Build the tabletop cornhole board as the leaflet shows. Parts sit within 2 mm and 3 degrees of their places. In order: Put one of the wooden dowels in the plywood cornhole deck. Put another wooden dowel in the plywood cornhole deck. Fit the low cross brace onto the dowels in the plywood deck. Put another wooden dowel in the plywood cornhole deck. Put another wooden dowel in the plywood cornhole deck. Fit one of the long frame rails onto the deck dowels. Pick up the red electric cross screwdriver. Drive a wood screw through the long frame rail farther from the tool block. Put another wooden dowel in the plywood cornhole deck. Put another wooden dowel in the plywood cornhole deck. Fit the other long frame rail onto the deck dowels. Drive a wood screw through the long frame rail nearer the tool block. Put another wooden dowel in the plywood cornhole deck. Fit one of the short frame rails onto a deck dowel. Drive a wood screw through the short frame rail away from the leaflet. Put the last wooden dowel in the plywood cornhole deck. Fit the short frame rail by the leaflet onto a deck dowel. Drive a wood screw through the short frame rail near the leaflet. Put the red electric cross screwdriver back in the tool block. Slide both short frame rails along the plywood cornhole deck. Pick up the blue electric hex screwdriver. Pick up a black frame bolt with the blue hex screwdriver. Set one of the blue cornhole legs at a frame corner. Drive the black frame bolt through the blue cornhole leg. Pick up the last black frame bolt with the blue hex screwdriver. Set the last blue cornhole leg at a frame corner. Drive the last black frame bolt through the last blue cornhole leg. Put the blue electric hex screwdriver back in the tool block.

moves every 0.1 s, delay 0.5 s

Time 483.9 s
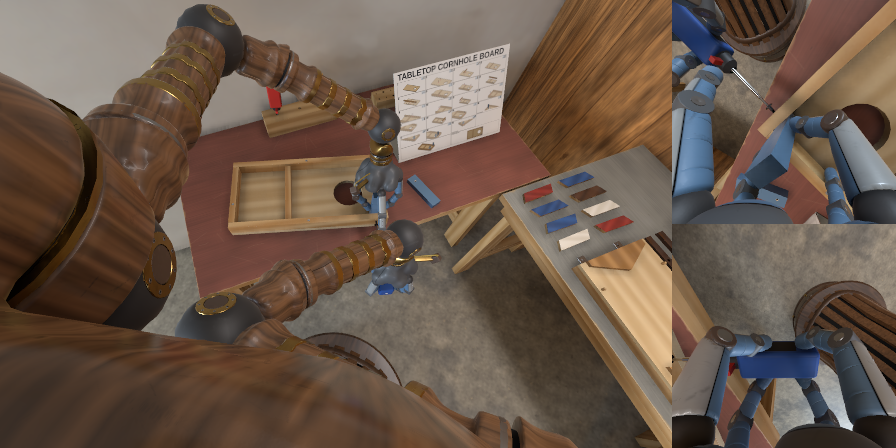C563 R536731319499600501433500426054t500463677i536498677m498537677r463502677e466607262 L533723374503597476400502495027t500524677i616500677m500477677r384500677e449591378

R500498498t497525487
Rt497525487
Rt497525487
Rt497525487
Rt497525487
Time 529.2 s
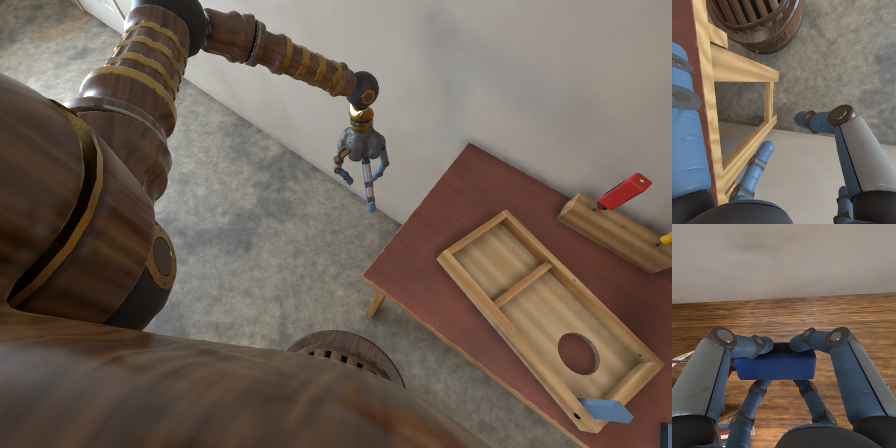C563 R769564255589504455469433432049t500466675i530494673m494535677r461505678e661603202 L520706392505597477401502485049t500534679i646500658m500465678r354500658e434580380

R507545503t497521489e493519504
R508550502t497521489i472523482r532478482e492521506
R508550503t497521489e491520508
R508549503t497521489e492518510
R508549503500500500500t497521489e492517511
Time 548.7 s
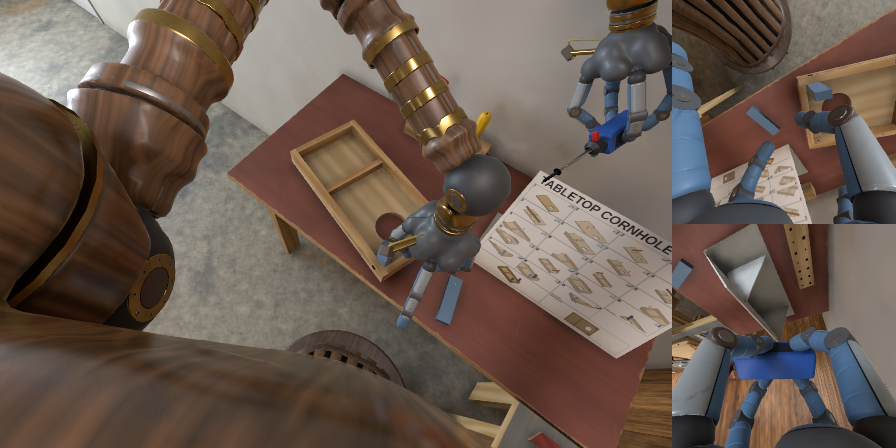C563 R641623364534581452587453484049t500466676i531494675m494535676r462504678e639551296 L546661309500600500410500543049t500534679i646500658m500465678r354500658e481544375

Rt497521489
Rt497521489
Rt497521489
Rt497521489
Rt497521489
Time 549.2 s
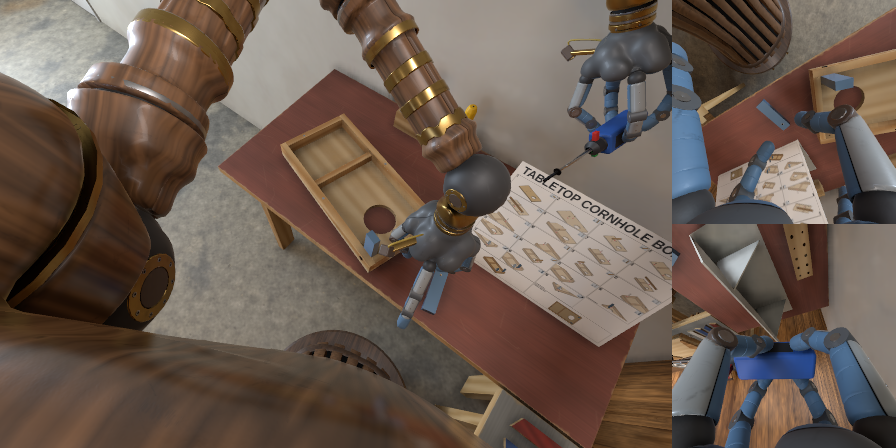C563 R641623364534581452587453484049t500466676i531494675m494535676r462504678e639551296 L546661309500600500410500543049t500534679i646500658m500465678r354500658e481544375

Rt497521489
Rt497521489
Rt497521489
Rt497521489
Rt497521489 L500502498
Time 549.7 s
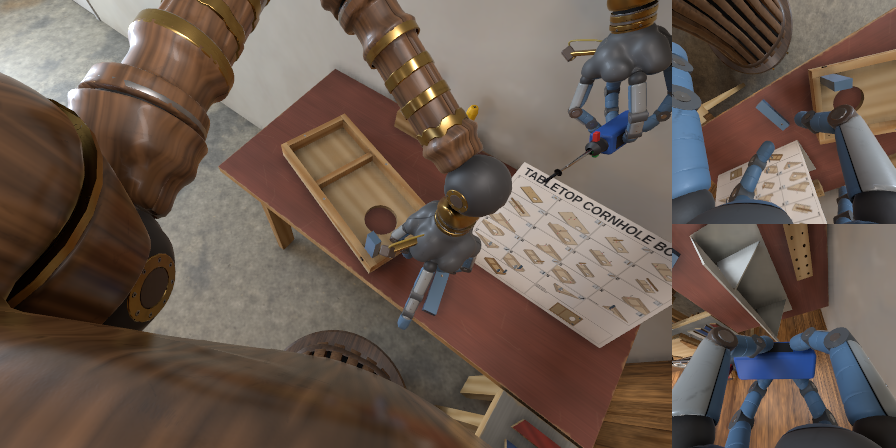C563 R642623363535581452587453484049t500466676i531494675m494535676r462504678e640551295 L547661308500600500410500543049t500534679i646500658m500465678r354500658e482544375

Rt497521489 L505514494
Rt497521489 L510527490
Rt497521489 L514536487e526531494
Rt497521489 L516541485e529534491
Rt497521489 L517544485e526537491
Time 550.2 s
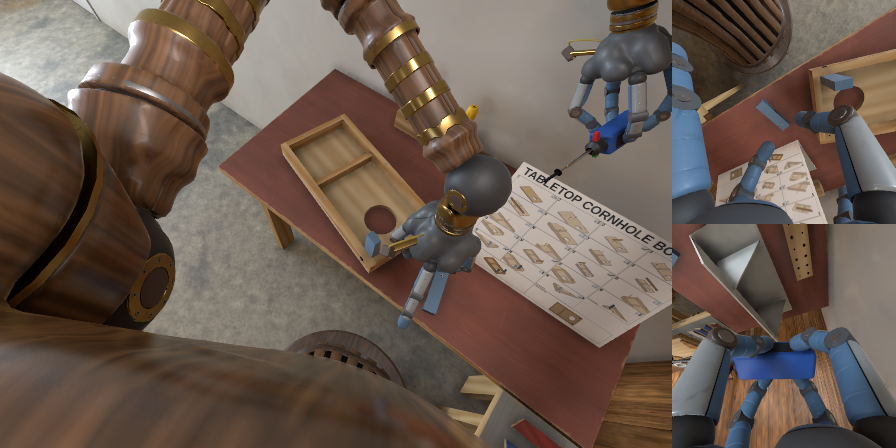C563 R642623363535581452587453484049t500466676i531494675m494535676r462504678e640551295 L547663308500600500410500543049t500534679i646500658m500465678r354500658e483544374

Rt497521489 L517544485e524538489
Rt497521489 L516543485500501500500e523538487
Rt497521489 L514541486e520534487
Rt497522489 L509533490e512526491
Rt497522489 L504522495e505517495
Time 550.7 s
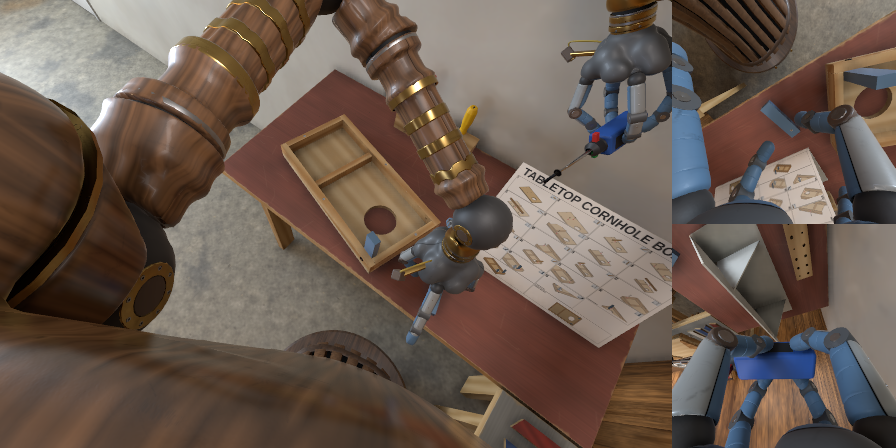C563 R642623363535581452587453484049t500466676i531494675m494535676r462504678e639551295 L556685301500600500410500543049t500534679i646500658m500465678r354500658e497561370

Rt497521489 L500511498
Rt497521489
R498498499t497522488 L498499500500500499500
Rt497522488
Rt497521489 L499499499
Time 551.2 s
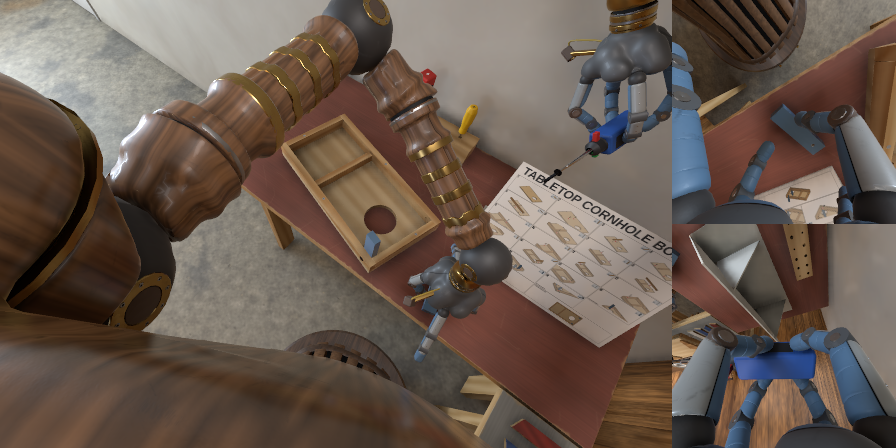C563 R642623363535581452587453484049t500466676i531494675m494535676r462504678e639551295 L562703296499600500410499543049t500534679i646500658m500465678r354500658e507577364

Rt497521489
Rt497521489
Rt497521489
Rt497521489
Rt497521489
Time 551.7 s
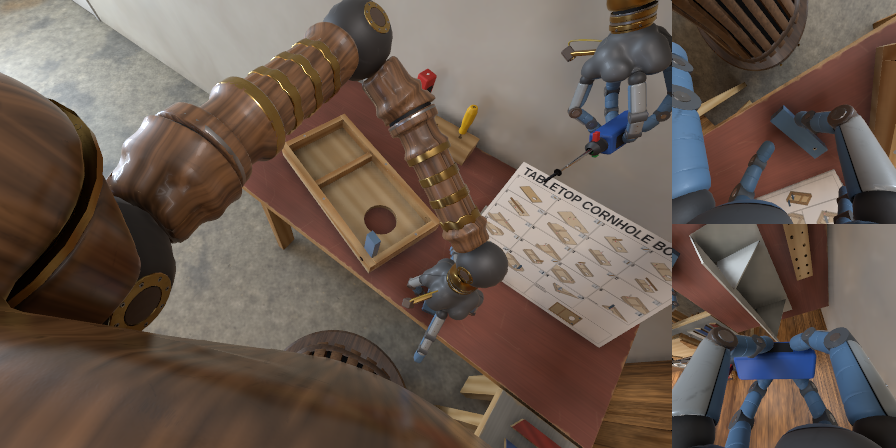C563 R642623363535581452587453484049t500466676i531494675m494535676r462504678e640551295 L562703296500600500410500543049t500534679i646500658m500465678r354500658e507578364

Rt497521489 L499499499
Rt497521489
Rt497521489
Rt497521489
Rt497521489
Rt497521489
Rt497521489 L498506498
Rt497521489 L498516497
Rt497522489 L498520498
Rt497522489 L498518499e501512497
Rt497521489 L498515499e500510498
Rt497521488 L499513499e500509498
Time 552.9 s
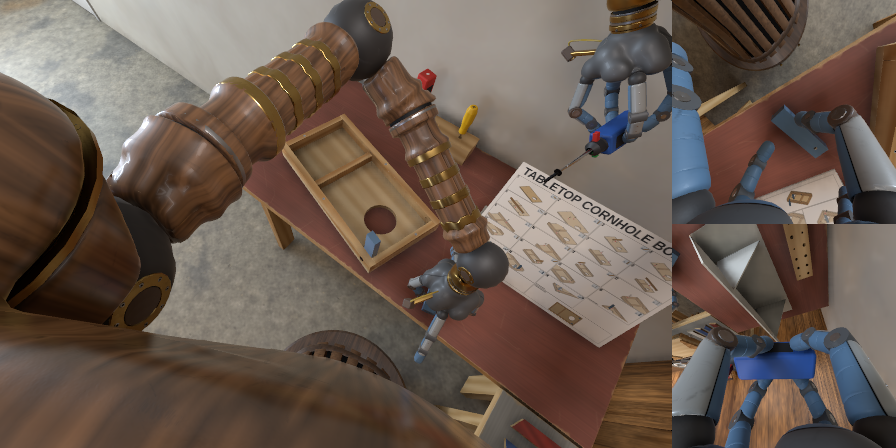C563 R642623363535581452587453484049t500466676i531494675m494535676r462504678e640551295 L562704296500600500410500543049t500534679i646500658m500465678r354500658e507579364

Rt497521488 L499509499e499507499
Rt497522489 L498504499e499503500
Rt497521489 L498500500
Rt497521489
Rt497521489
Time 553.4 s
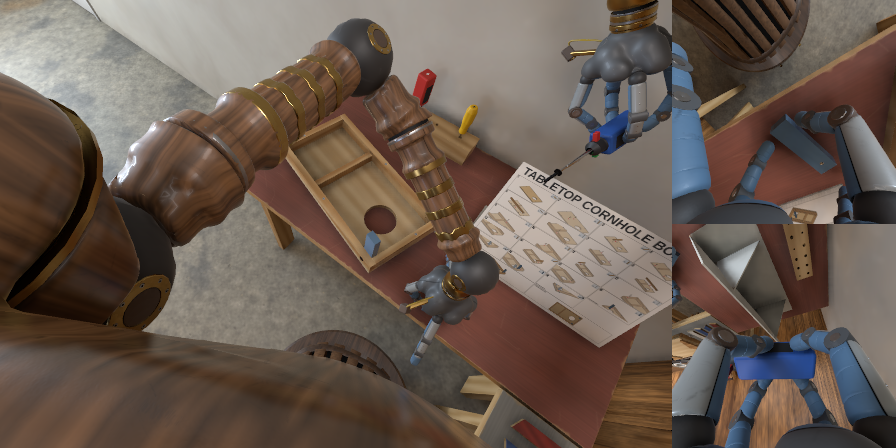C563 R642623363535581452587453484049t500466676i531494675m494535676r462504678e639551295 L562714295500600500410500543049t500534679i646500658m500465678r354500658e508586362

Rt497521489 Lt500496500m500504500
Rt497521489
Rt497521489 Lt500496500
Rt497521489 Lt500496500m500504500
Rt497521489 Lt500496500m500504500
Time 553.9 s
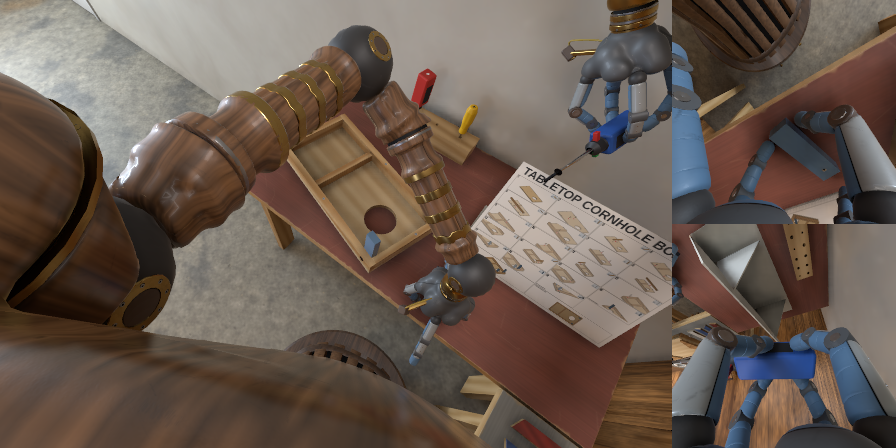C563 R642623363535581452587453484049t500466676i531494675m494535676r462504678e640551295 L562715295500600500410500543049t500534679i646500658m500465678r354500658e508587362

Rt497521489 Lt500496500m500504500
Rt497521489 Lt500496500m500504500
Rt497521489 Lt500496500m500504500
Rt497521489 Lt500496500m500504500
Rt497521489 Lt500499499i499500501m500502499r501500502
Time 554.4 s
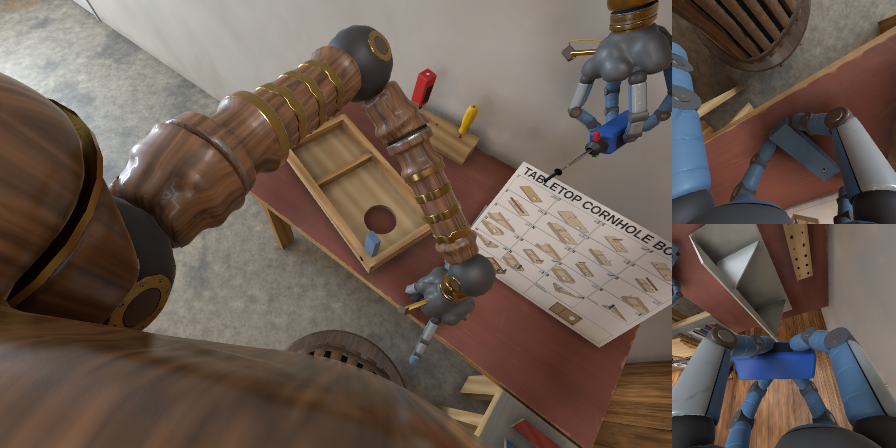C563 R642623363535581452587453484049t500466676i531494675m494535676r462504678e640551295 L562715295500600500410500543039t500529679i646500658m500470678r354500658e508587362

Rt497521489 Li498500502r504500503
Rt497521489 Li497500502r505500504
Rt497521489 Lr503500502
Rt497521489
Rt497521489 Li497500502m500501499r495500496
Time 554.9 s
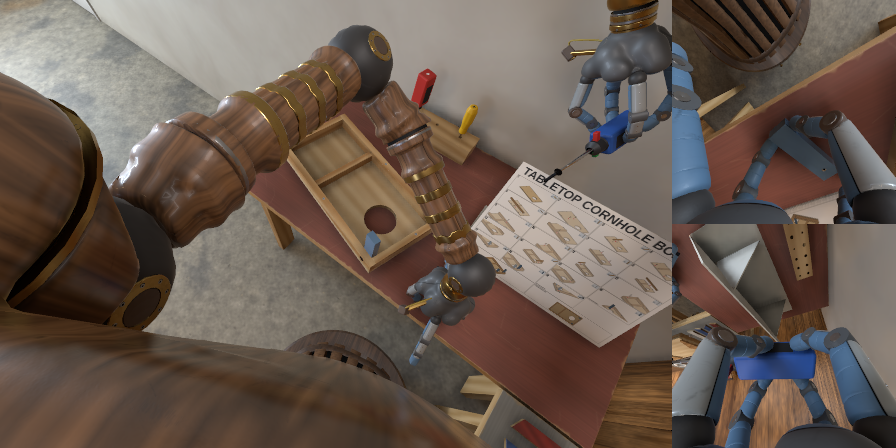C563 R642623363535581452587453484049t500466676i531494675m494535676r462504678e640551295 L562715295500600500410500543031t500524679i646500658m500474679r354500657e508586362

Rt497521489 L499492501501500499500
Rt497521489 L500481502504500497500
Rt497521489 L501474505507500497500i499500502
Rt497521489 L503472508508500497500e507477500
Rt497521489 L505473510508500496500e506477500
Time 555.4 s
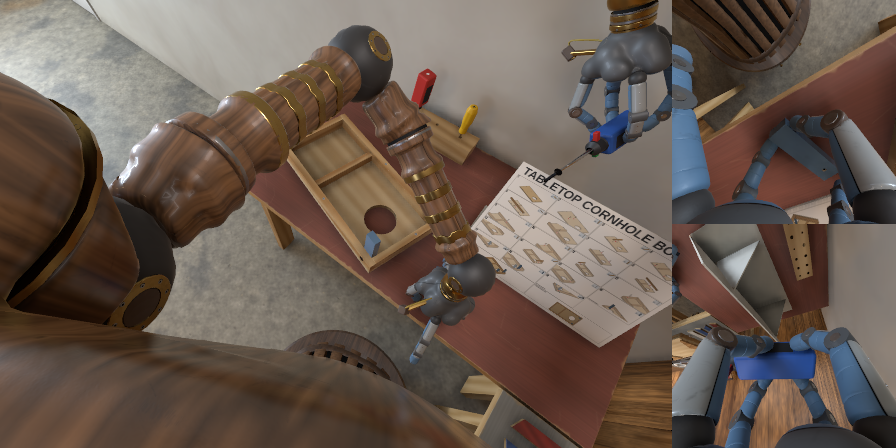C563 R642623363535581452587453484049t500466676i531494675m494535676r462504678e640551295 L562715295500600500410500543032t500525679i642500660m500474679r363500665e508587362

Rt497521489 L506474513508500496500e503479501
Rt497521489 L506476516508500497500i502500499e502481501
Rt497521489 L508479519508500497500e502480501
Rt497521489 L509483521508500496500e501482501
Rt497521489 L510485523508500496500i501500499
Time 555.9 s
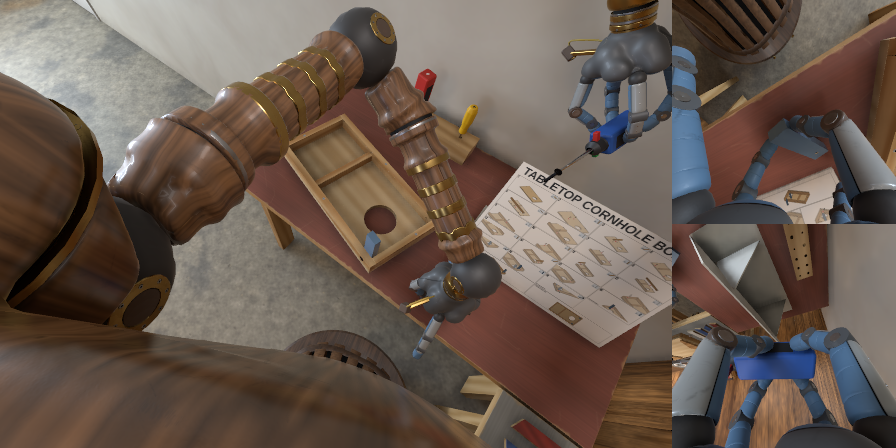C563 R642623363535581452587453484049t500466676i531494675m494535676r462504678e640551295 L564704299505599510410500543032t500525678i640500663m500473678r359500662e510577362

Rt497521489 L510489523508500496500
Rt497521489 L510492525508500496500
Rt497521489 L509496524508500497500e503494498
Rt497521489 L508498520507500497500e504496497
Rt497521489 L505499512504500498500
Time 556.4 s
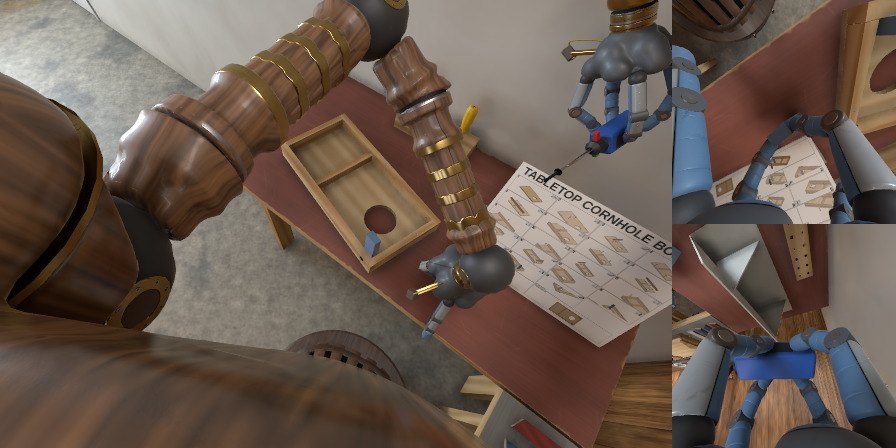C563 R642623363535581452587453484049t500466676i531494675m494535676r462504678e639551295 L569692310512596525410500543032t500525678i641500662m500473678r359500662e510567363

Rt497521489
Rt497521489 L499499500
Rt497521489
Rt497521489
R499495502502500502500t497521489e498497501 L498497499t500492497i502500498m500512495r500500499
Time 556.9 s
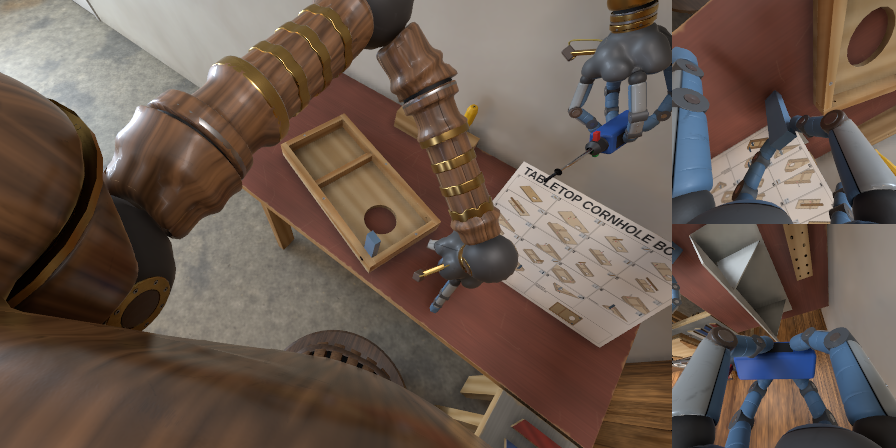C563 R642623363535581452587453484049t500466676i531494675m494535676r462504678e639551295 L575689322518591537410500544032t500525678i639500663m500473678r359500662e511564362

R501490508507500505500t497521489e501487496 L498493499t500483491i500499500m500525487r502500501
R503486512510499508500t497521489e502477492 L499484500t500475485i497500502m500536477r504500503
R504483514512499510500t497521489e504477489 L499476499t500475484i495500504m500536476r504500503
R504483516514499511500t497521489e509489486 L497470503500501500500t500475484i495500504r503500502
R504485517515499512500t497521489e512498485 L494467510500503500500i497500502r502500502
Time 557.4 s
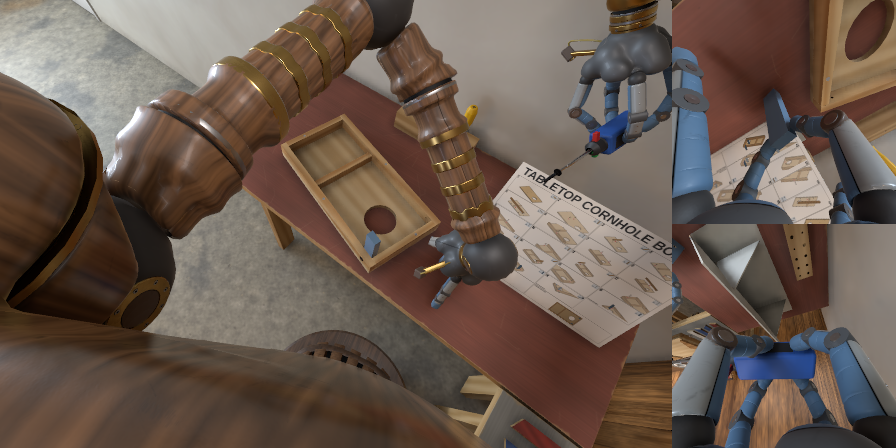C563 R642623363534581453587454484049t500466676i531494675m494535676r462504678e640550295 L575689323518591538410500543032t500525678i639500663m500473678r359500662e511564362

R503489516515499512500t497521489 L492474519500508500500i497500502r501500501
R502491516514499512500t497521489 L488487526500513500500
R500497516514499512500t497521489 L486495531500516500500i497500502e464481515
R497504515514499511500t497521489 L485497535500517499500e461480514
R493518512511499508500t497521489e510530493 L485497535500516499500e455490516
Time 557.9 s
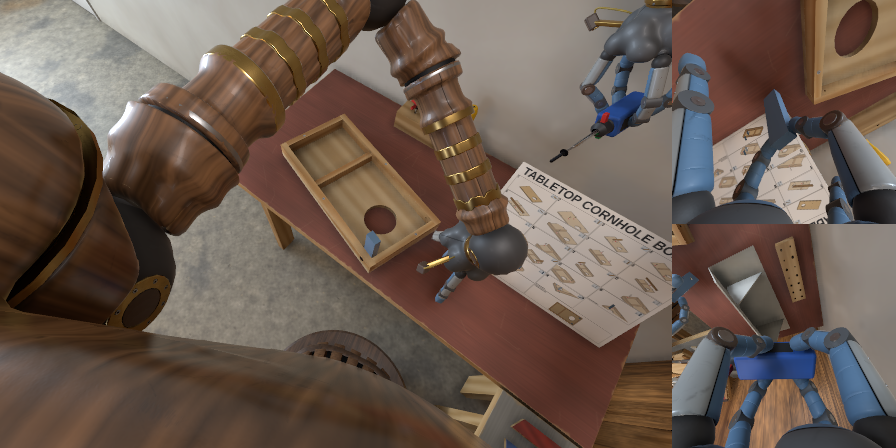C563 R644616372520594472594473477049t500466676i531494675m494535676r462504678e645540287 L575678325519591537411500545027t500523677i632500669m500476677r370500670e507552365

R488535510t497521489e502535505 L485497534500516500500e450499517
R483546509t497521489e496532512 L486497533500516500500e456496512
R481548507t497521489e494529512 L487497531500516499500e457499510
R482547503t497521489e494528511 L490502522500512499500e467508508
R483547501t497521489e493528510 L493510512
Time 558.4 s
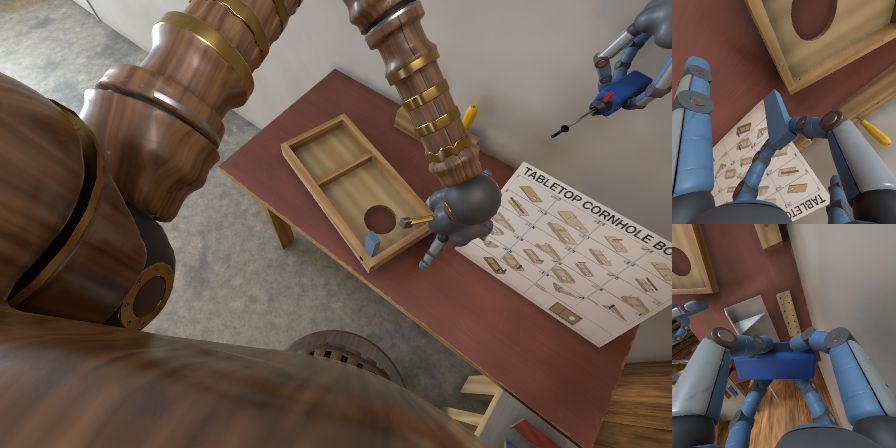C563 R644616382500600499597500475049t500466676i531494675m494535676r462504678e652548278 L569672341528591531426500567027t500523677i628500671m500476677r370500670e486542373

R484547502t497521489e491528512 L496509505
R484547502t497521489e490528511 L499504501
R483547503t497521489e488530512
R483547503t497521489e487528512
R482547503t497521489e486528511
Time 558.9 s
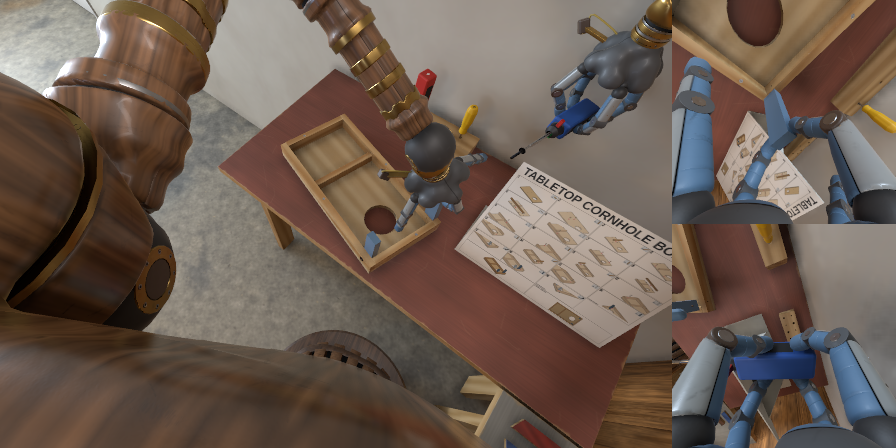C563 R636643386499600501597502476049t500466676i531494675m494535676r462504678e651564282 L564673356536591522446501584027t500523677i628500672m500476677r370500670e467543378

R482546503t497521489e484530512
R483546503t497521489e482529513
R483547503t497521489e480530513
R484546503t497521489e479529512
R485544501t497521489e479527512 L499499499500501500500
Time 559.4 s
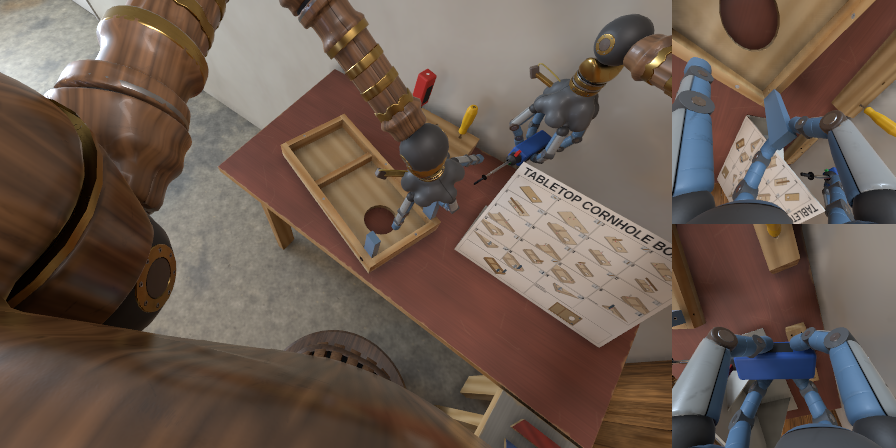C563 R627671389498600501597502475049t500466676i531494675m494535676r462504678e646579287 L563675357536591522446500584027t500523677i628500672m500476677r370500670e467545378

R487536500t497521489e481523510
R491527499t497521489e485518506
R496515498t497521489e490511504
Rt497521489e494506503
Rt497521489
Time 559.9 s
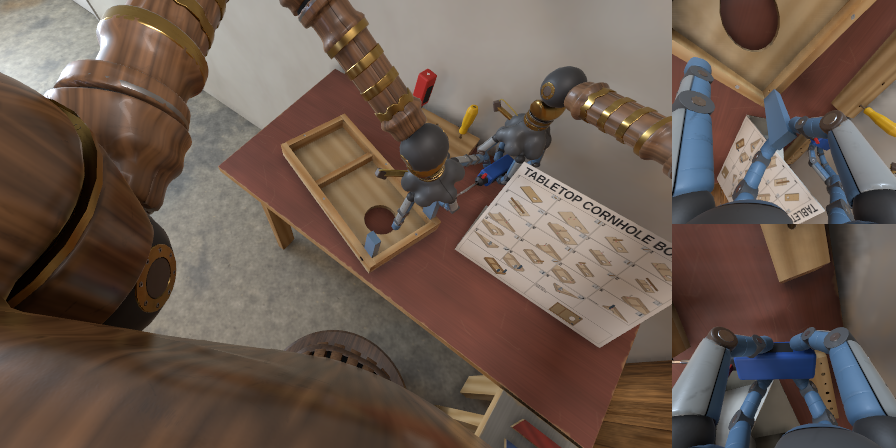C563 R619698391498600501597502475049t500466676i531494675m494535676r462504678e636594293 L563675357536591522446500584027t500523677i628500672m500476677r370500670e467544378

Rt497521489
R499498499t497521489
Rt497521489
Rt497521489
Rt497521489m522466478
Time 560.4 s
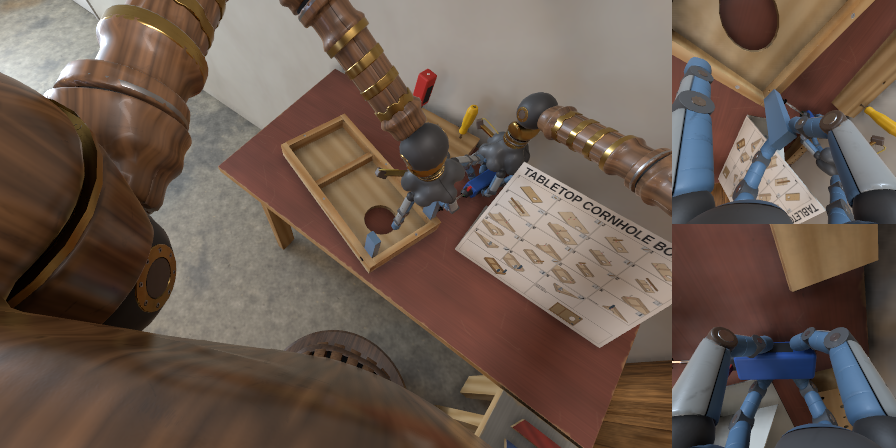C563 R616709391499600501597502476049t500466676i531494675m494535676r462504678e633599294 L563675357536591522447500585027t500523677i628500672m500476677r370500670e467544378

Rt497521489
Rt497521489
Rt497521489
R500498498t497521489
Rt497521489
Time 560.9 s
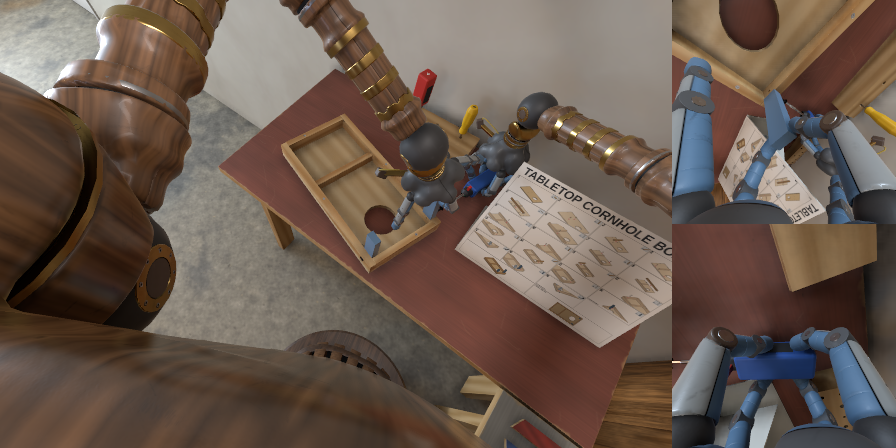C563 R616709391498600501597502476049t500466676i531494675m494535676r462504678e633599294 L563675357536591522447501585027t500523677i628500672m500476677r370500670e467544378

R500498498500500501500t497521489
Rt497521489
Rt497521489
R499498499t497521489 L499499500500500501500
Rt497521489 L499500501498499505500
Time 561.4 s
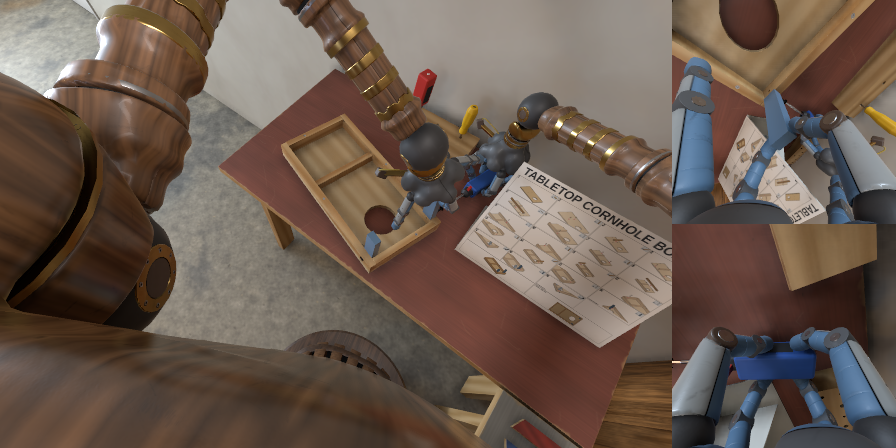C563 R616710391499600501597502476049t500466676i531494675m494535676r462504678e634599294 L563675357536591522447501585027t500523677i628500672m500476677r370500670e467544378

Rt497521489 L501501501496499508500e513495497
Rt497521489 L502500500495499508500e510501498
Rt497521489 L501501500496499506500
Rt497521489 L500506500498500503500m498536476r501500501
Rt497521489 L500510499
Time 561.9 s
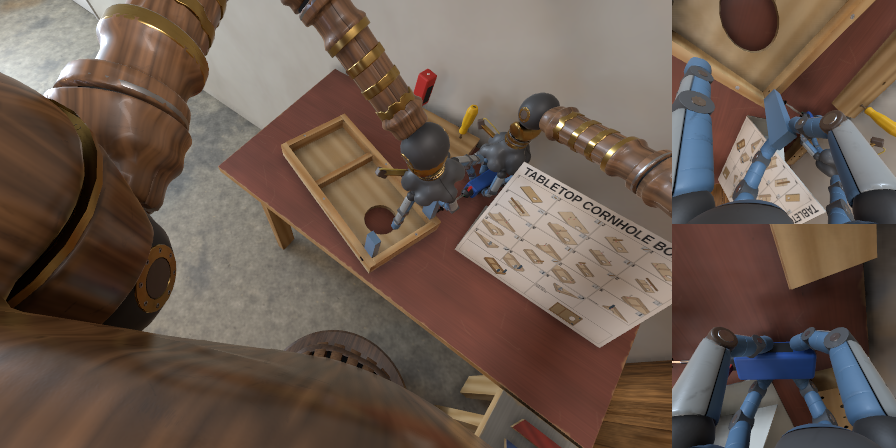C563 R616710391498600501597502476049t500466676i531494675m494535676r462504678e634599294 L563675357533592521446500584027t500523677i628500672m500476677r370500670e469542377

Rt497521489 L499507499
Rt497521489
Rt497521489 Lm501536476
Rt497521489
Rt497521489 L499500499t500478487m501532480
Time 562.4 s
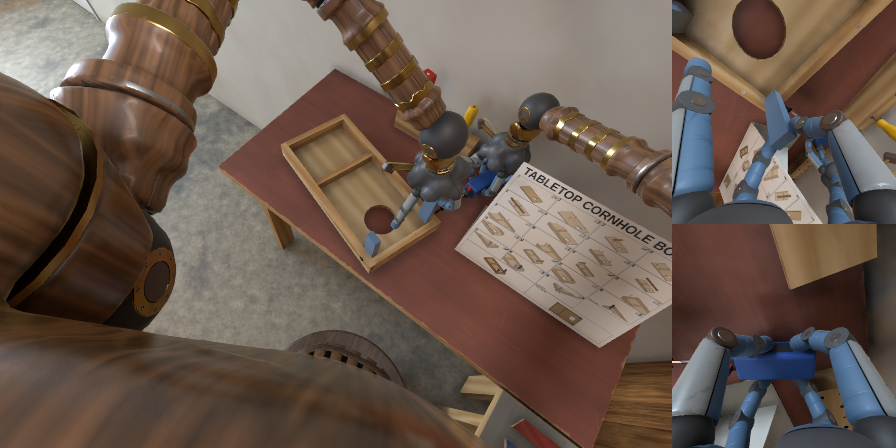C563 R616709391498600501597503476049t500466676i531494675m494535676r462504678e634599294 L564678358524596516446500584027t500523677i628500672m499476677r371500671e473544377

Rt497521489 L500507499t500484491i499500501m501525486r499500499
Rt497521489 L500513499t500488494m501518491
Rt497521489 L500514499t500491496i500500499m501514494
Rt497521489 L500513499t500493497m500511495
Rt497521489 L500512499500500500500t500494497m500509496r495500497
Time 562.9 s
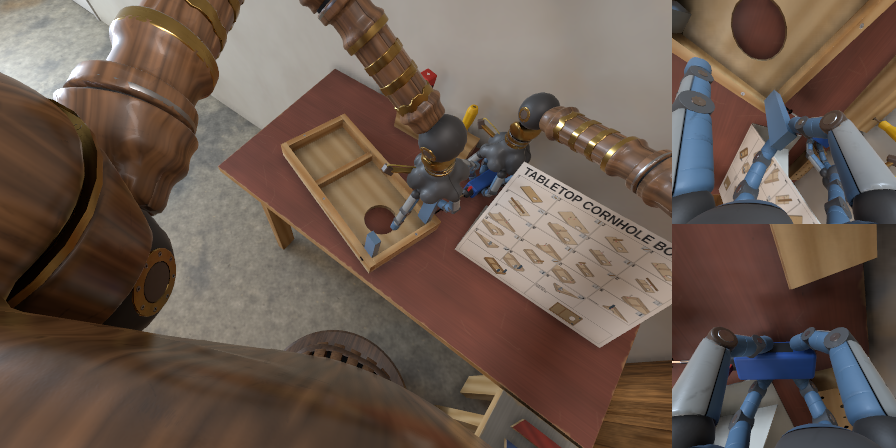C563 R616709391498600501597502476049t500466676i531494675m494535676r462504678e634599294 L564679358524596516446500584027t500523677i628500672m499476677r373500672e473545377

Rt497521489 L500512499t500495498i505500497m500507497
Rt497521489 L499519499499500501500t500496498i507500496m501505498r494500496e499526502
Rt497521489 L500524500499500502500t500497498i508500495r495500497e496534503
Rt497521489 L499526500499500502500i506500496m501504498r495500497e502531500
Rt497521489 L499524500499500502500t500497499i506500496m501504499r494500496
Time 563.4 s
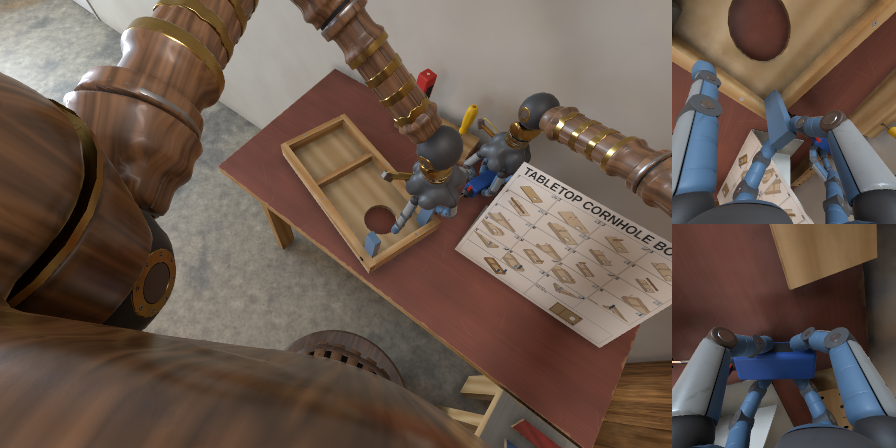C563 R616709391498600501597502476049t500466676i531494675m494535676r462504678e634599294 L565686358524596516446500584029t500524678i623500675m499475678r376500674e474552378

Rt497521489 L500519499i505500496m501504499r496500497
Rt497521489 L500511499i504500497r496500497
Rt497521489 L499506499500500500500i504500497r496500497
Rt497521489 Lm501504498
Rt497521489 Lt500498499i505500496
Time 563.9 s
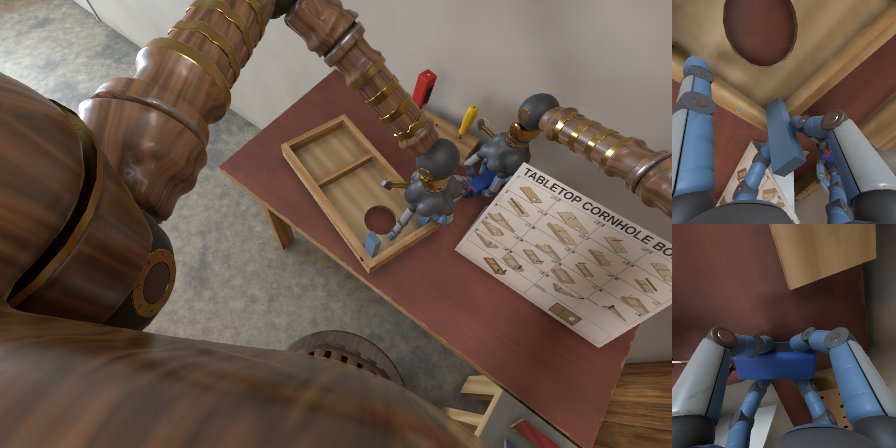C563 R616710391498600501597502476049t500466676i531494675m494535676r462504678e634600294 L565698358521597514446500584030t500524678i631500670m499474678r369500670e475565378

Rt497521489 Lr496500497
Rt497521489 Lt500495498i504500497m501508497r496500497
Rt497521489 Lt500486493m501520490
Rt497521489 Lt500477486i502500498m501532480r500500499
Rt497521489 Lt500474484i498500501m501536476r504500503
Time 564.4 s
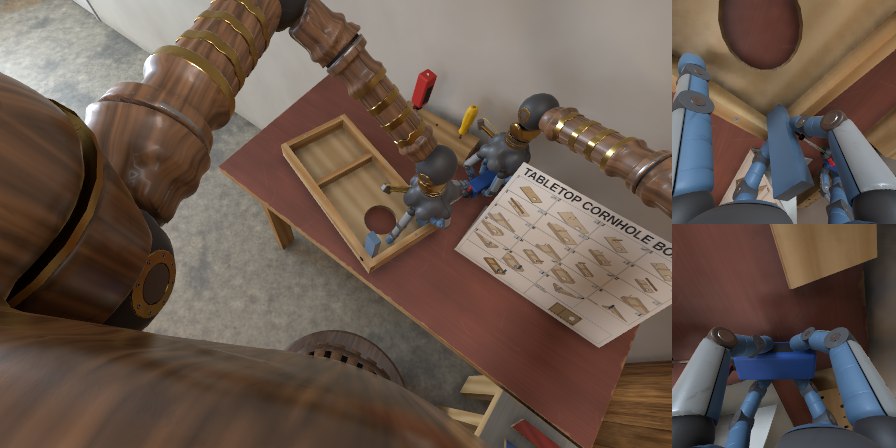C563 R616710391498600501597502476049t500466676i531494675m494535676r462504678e634599294 L565702358520597514446499584031t500525678i633500668m500474678r366500668e476567378

Rt497521489 L499501499i496500503r505500504
Rt497521489 L499503499i498500501r503500502
Rt497521489 L499506499
Rt497521489 L499509500i499500500r502500501e501513499
Rt497521489 L499512500i496500503r503500502e499518499
Rt497521489 Li493500504m500536477r504500502e499517499
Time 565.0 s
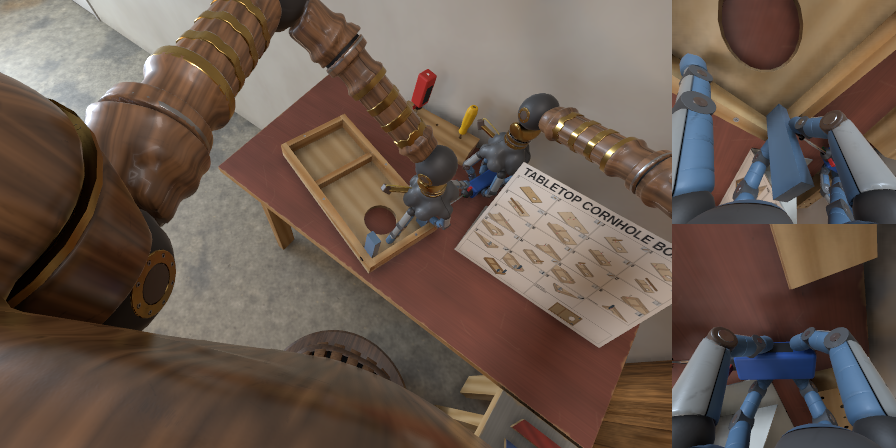C563 R616710391498600501597502476049t500466676i531494675m494535676r462504678e634599294 L565702358520597514446499584027t500523677i630500671m500476677r368500669e476568378

Rt497521489 Li495500503r504500502
Rt497521489 Li499500500
Rt497521489 Li499500500r504500502
Rt497521489 Li498500501r505500502
R499496501501500501500t497521489 Li496500502r505500502
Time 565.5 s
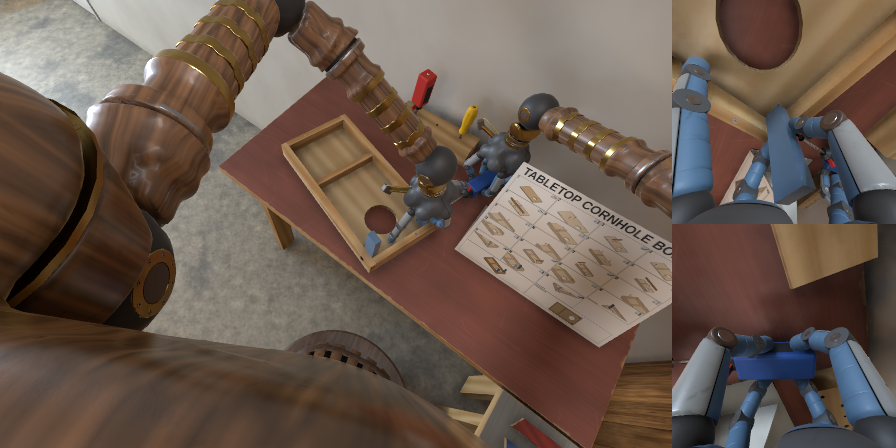C563 R617710391498600501597502476049t500466676i531494675m494535676r462504678e634600295 L566702359521597514446499584027t500522677i627500672m499476677r372500672e475570379

R498495501t497521489 Li496500502r505500502
R498496499t497521489 Lr505500502
R498497498t497521489
R498498499t497521489 Li497500501
Rt497521489
Rt497521489
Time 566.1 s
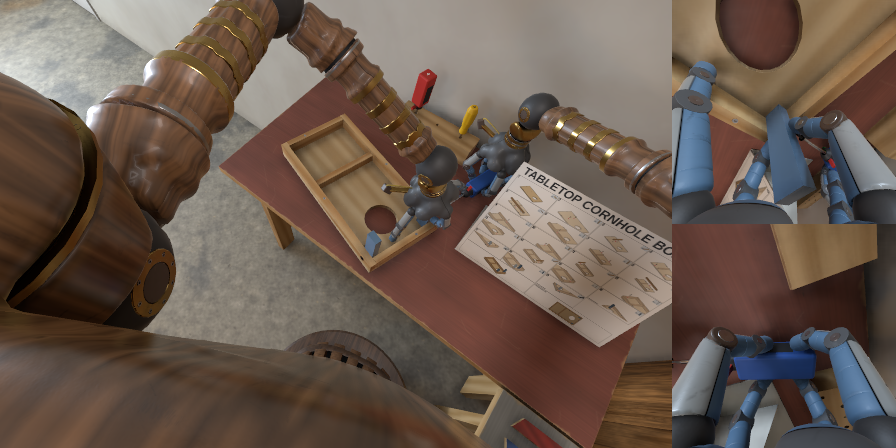C563 R616709392497600502597503476049t500466676i531494675m494535676r462504678e634600294 L566702359521597514446499584027t500522677i622500675m499476677r380500675e475570379

Rt497521489 Li498500501
Rt497521489
Rt497521489
Rt497521489
Rt497521489
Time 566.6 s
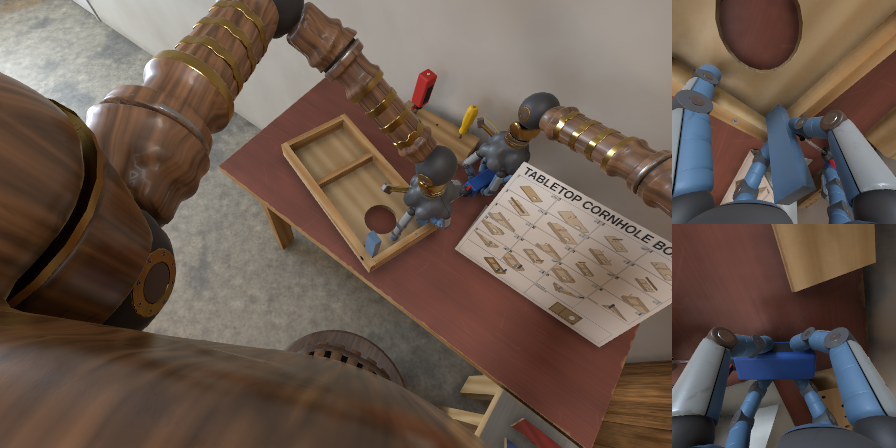C563 R616709392497600502597503476049t500466676i531494675m494535676r462504678e634599294 L566702359521597514446499584027t500522677i616500677m499476677r384500677e474570379

R500499500t497521489
Rt497521489
Rt497521489m522466477
Rt497521489
Rt497521489
Rt497521489
R500498498t497521489
R499498497t497521489
Rt497521489
Rt497521489
Rt497521489
Rt497521489
Rt497521489
